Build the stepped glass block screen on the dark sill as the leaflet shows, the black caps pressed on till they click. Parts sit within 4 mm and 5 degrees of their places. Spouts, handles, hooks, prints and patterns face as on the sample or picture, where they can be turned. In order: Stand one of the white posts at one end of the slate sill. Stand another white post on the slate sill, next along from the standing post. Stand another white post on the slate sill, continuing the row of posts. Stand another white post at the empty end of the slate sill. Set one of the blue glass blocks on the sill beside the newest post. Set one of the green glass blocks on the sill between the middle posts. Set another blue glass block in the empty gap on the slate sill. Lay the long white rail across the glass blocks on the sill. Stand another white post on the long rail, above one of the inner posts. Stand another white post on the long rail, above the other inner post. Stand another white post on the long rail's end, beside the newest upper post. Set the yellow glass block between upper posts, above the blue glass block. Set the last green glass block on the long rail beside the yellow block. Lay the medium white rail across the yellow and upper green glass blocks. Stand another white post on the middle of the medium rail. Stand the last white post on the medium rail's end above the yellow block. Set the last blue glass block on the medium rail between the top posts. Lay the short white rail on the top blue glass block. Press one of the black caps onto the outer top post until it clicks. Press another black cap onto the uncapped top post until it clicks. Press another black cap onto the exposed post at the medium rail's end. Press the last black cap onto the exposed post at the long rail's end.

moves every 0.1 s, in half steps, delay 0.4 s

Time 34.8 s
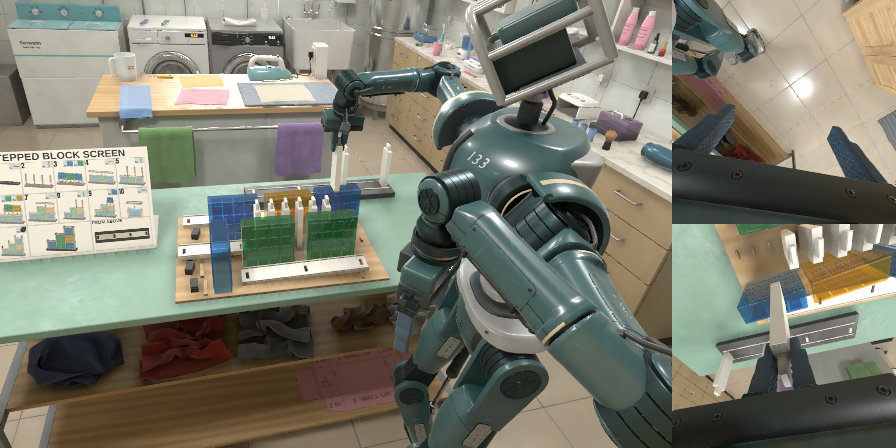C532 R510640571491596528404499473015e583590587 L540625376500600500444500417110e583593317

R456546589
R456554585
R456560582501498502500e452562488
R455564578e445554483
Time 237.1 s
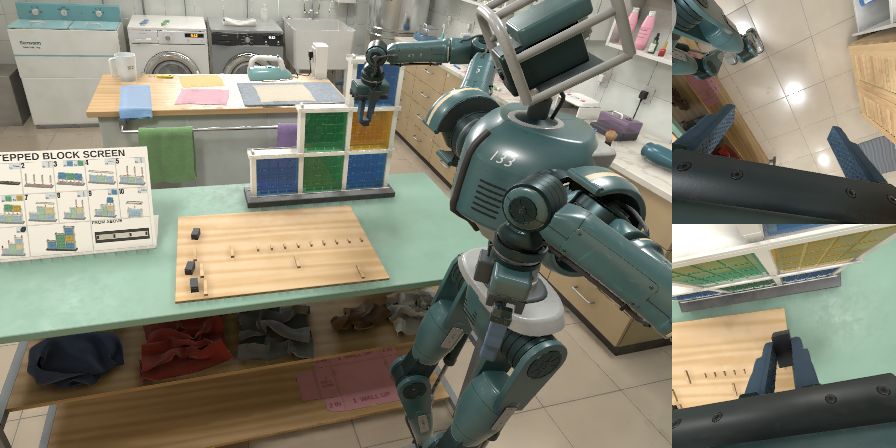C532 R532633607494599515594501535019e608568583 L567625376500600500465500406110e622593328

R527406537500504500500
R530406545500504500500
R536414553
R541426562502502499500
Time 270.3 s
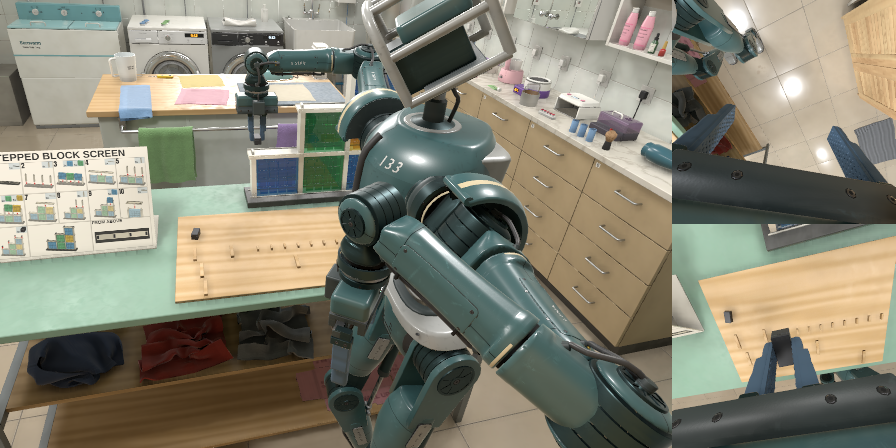C532 R453637566500600499595501530019e529579578 L515625362500600500464500407110e570593315

R549476600
R547480597500500500500
R548482596
R548484596
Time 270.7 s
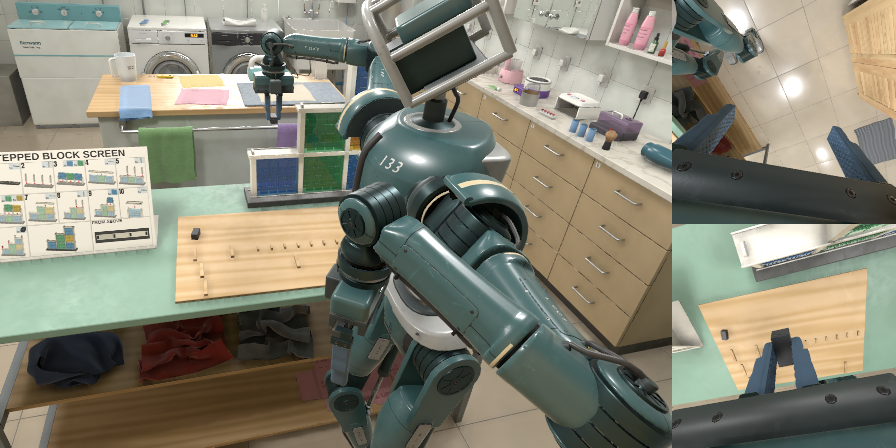C532 R463628590500600499596500529019e537575577 L515625362500600500464500407110e570593315

R542486588
R533496568
R518508541
R510508520
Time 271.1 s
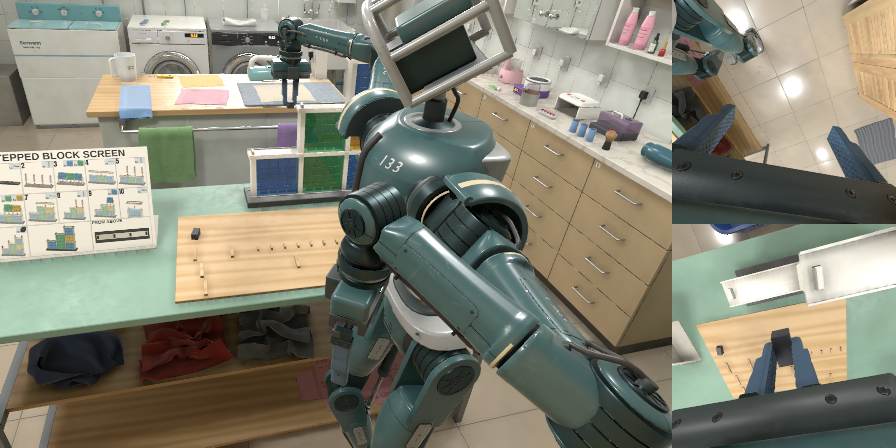C532 R473624612500600498596501529019e539575576 L515625362500600500464500407110e570593315

R502504506
hold
hold
hold
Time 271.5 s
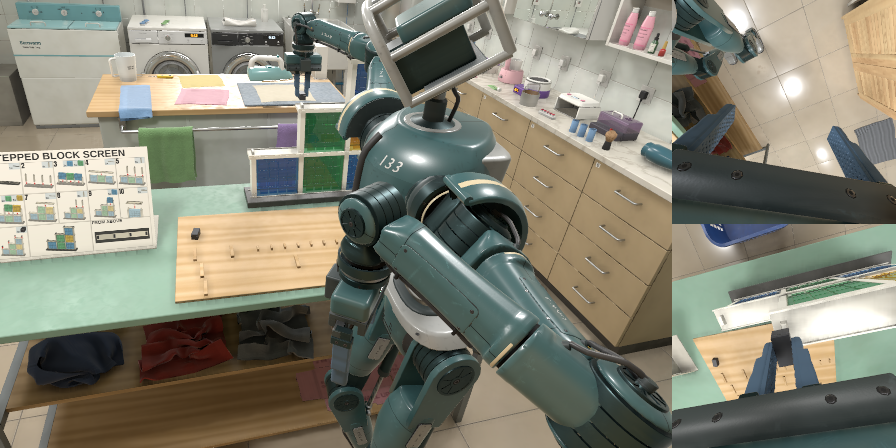C532 R480623627500600498596501529019e536576577 L515625362500600500464500407110e570593315

hold
R499500498
hold
R499500498
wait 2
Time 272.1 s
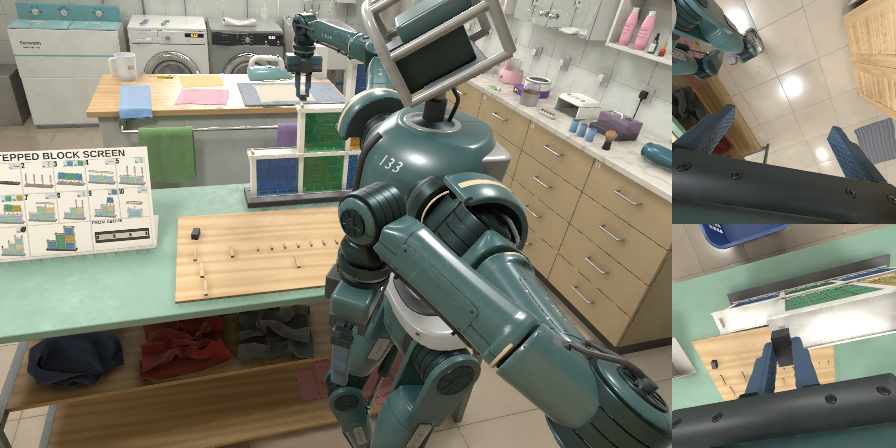C532 R481623628500600499596500529019e535576577 L515625362500600500464500407110e570593315

R500510500500502500500
R500520500
R500522500502500499500
R500518500
R500516500
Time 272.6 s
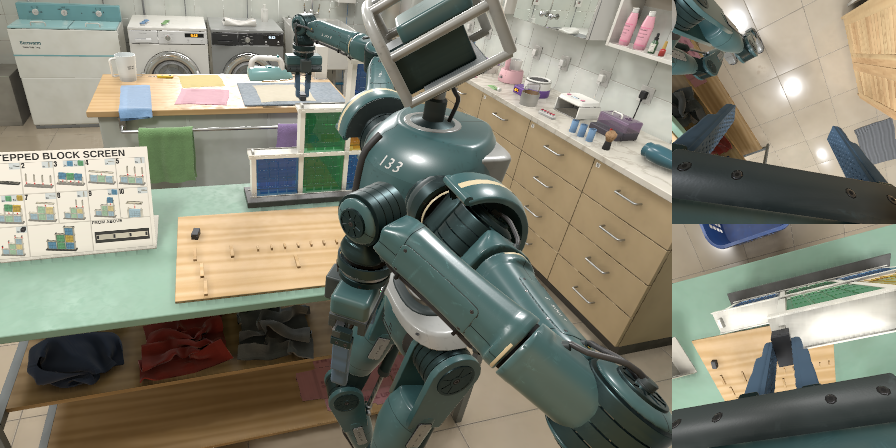C532 R480623627500600499596500529019e535576577 L515625362500600500464500407110e570593315

R500516500e504512502
R500516500
R500518500
R500520500
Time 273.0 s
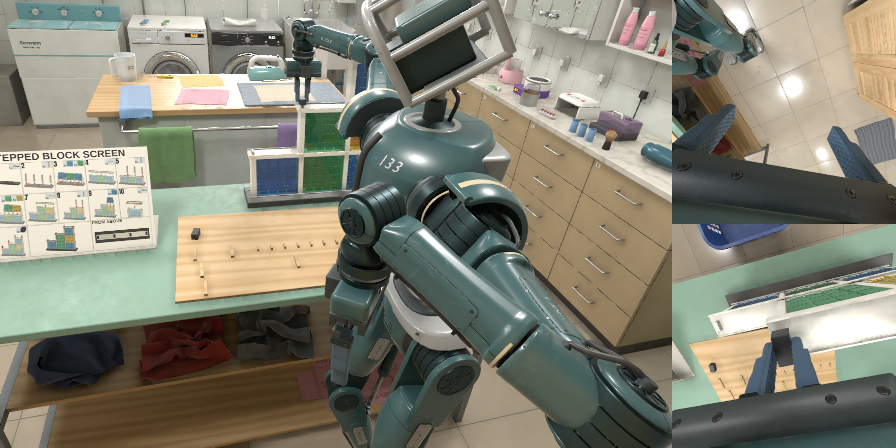C532 R480627627501600499596500528019e536577577 L515625362500600500464500407110e570593315

R500526500
R498526501
R498524501
R498516501
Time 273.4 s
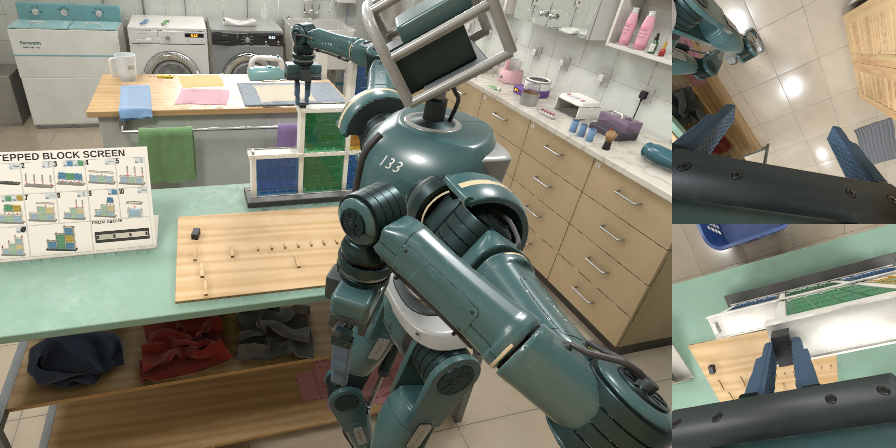C532 R480630627500600500596500528019e537578578 L515625362500600500464500407110e570593315

R498506501
R498504501
hold
hold
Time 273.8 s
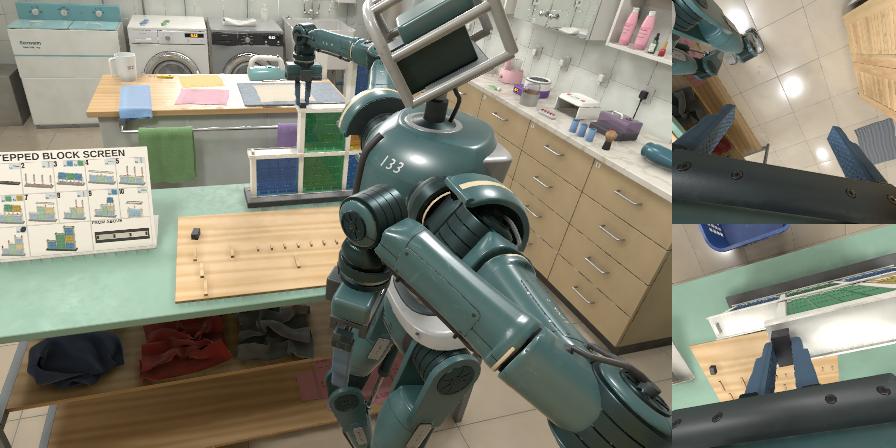C532 R481630627499600500596501528019e537578578 L516625362500600500464500407110e570593315

hold
R500512500
R500518500
R498528501
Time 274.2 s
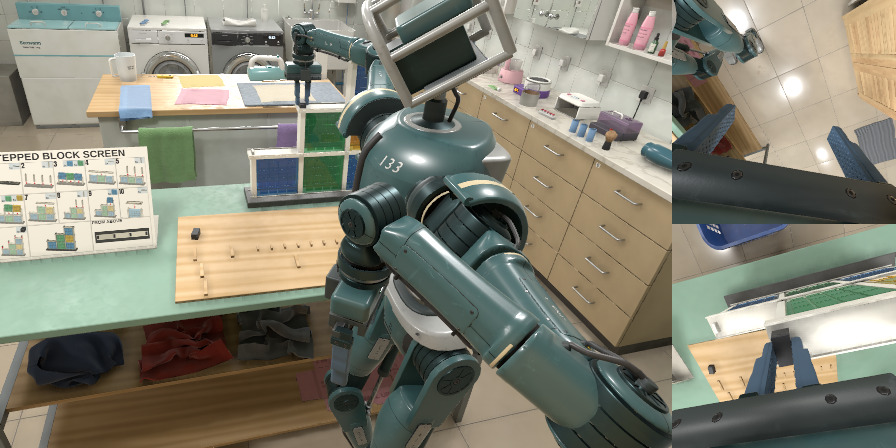C532 R480630627500600500596500528019e537578578 L515625362500600500464500407110e570593315

R498536501
R498538501
R497534502
R497520502
R497506502
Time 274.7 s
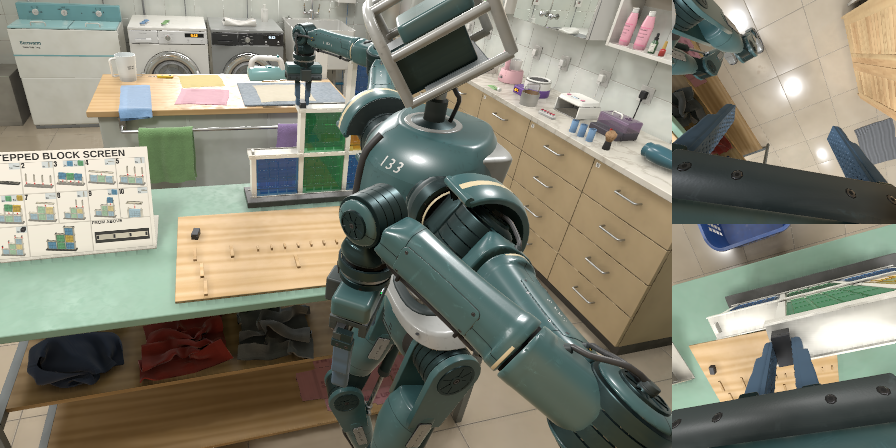C532 R481630627499600500596501528019e537578578 L516625362499600500464500407110e570593315

R498502501
hold
R500502500500500500500
R500502500
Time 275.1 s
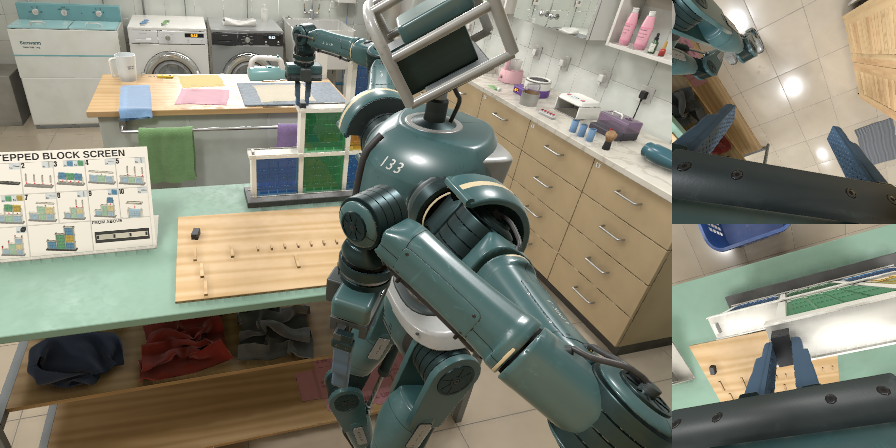C532 R481630627499600500596501528019e537578578 L516625362500600500464500407110e570593315

hold
hold
hold
R500502500500500500521
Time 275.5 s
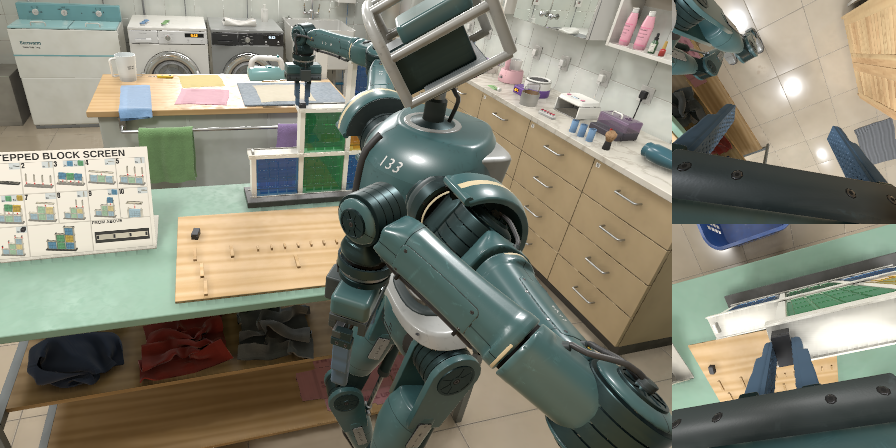C532 R480630627500600499596500528019e537578578 L515625362500600500464500407110e570593315

hold
hold
hold
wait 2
R500490500
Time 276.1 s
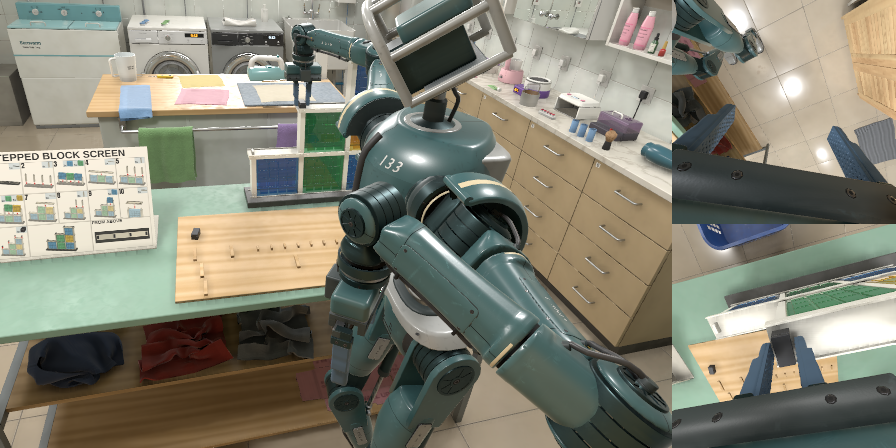C532 R480630627500600500596500528031e537578578 L515625362500600500464500407110e570593315

R500470500
R499456498
R498456497
R490468490
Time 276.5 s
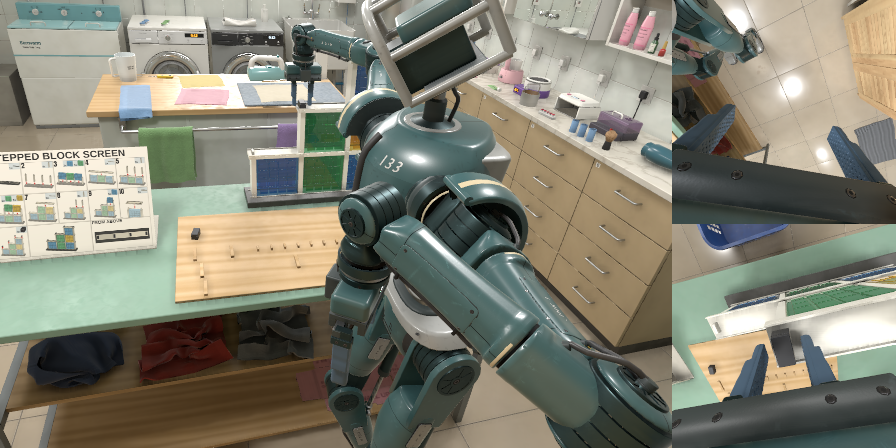C532 R480630627500600499596500528040e537578578 L515625362500600500464500407110e570593315

R480482480e496502501
R470498465
R454514452
R443528440500502500500
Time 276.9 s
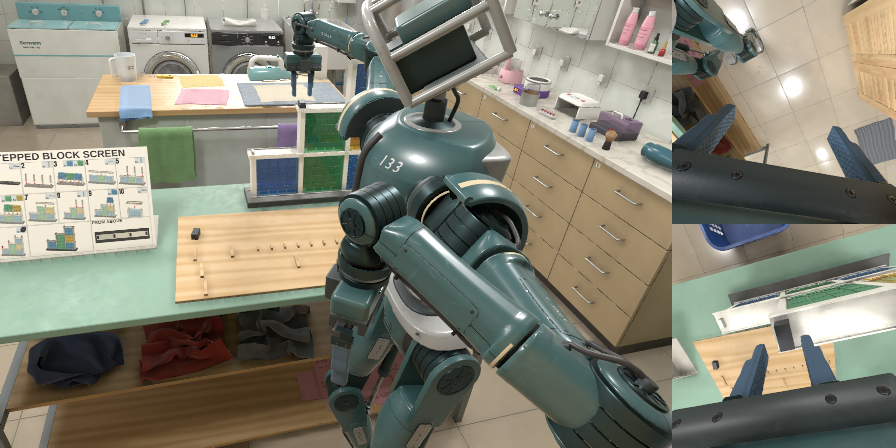C532 R480621627500600500596500528040e536575577 L515625362500600500464500407110e570593315

R437540432503504500500
R435548429503504500500
R436550430503504500500
R435556431504506502500
